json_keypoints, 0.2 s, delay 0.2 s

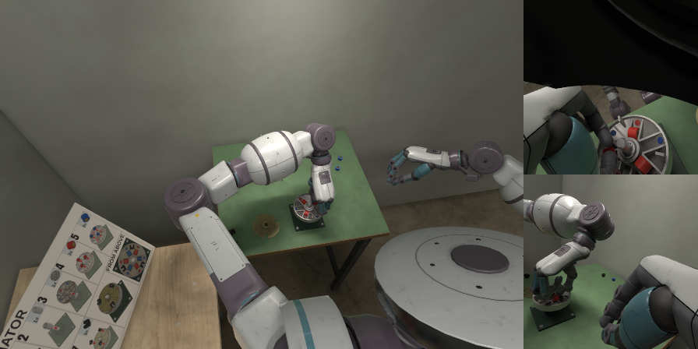R 564 -222 185, -8 50 -86, 75 60 28, 0, tips 20 51 152, 30 65 155, 6 64 154. L 562 23 79, 0 0 -100, 99 16 0, 1, tips 25 -42 134, 27 -71 136, 9 -55 83. Base. Camera 45 285 1029, 58 -8 -81, -14 -99 0
{"right": {"points": [574.2, -282.4, 288.6, 557.0, -228.4, 182.4, 571.9, -216.3, 188.0], "thumb": [20.3, 51.0, 152.5], "index": [30.0, 65.4, 154.6], "middle": [5.5, 63.6, 154.2]}, "left": {"points": [561.7, 23.3, 199.1, 571.9, 24.5, 79.1, 551.6, 21.2, 79.1], "thumb": [24.7, -41.7, 133.5], "index": [27.0, -70.5, 136.3], "middle": [8.8, -54.7, 83.1]}, "base": [0.0, 0.0, 0.000]}

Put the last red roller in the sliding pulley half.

{"right": {"points": [574.3, -282.4, 288.4, 557.1, -228.4, 182.1, 572.1, -216.3, 187.7], "thumb": [20.6, 52.9, 151.6], "index": [30.2, 63.0, 154.5], "middle": [6.0, 62.8, 153.7]}, "left": {"points": [561.3, 23.1, 195.8, 571.3, 23.9, 75.8, 551.5, 21.4, 75.8], "thumb": [25.1, -45.6, 131.5], "index": [27.4, -67.2, 134.7], "middle": [8.8, -54.7, 83.0]}, "base": [0.0, 0.1, 0.000]}
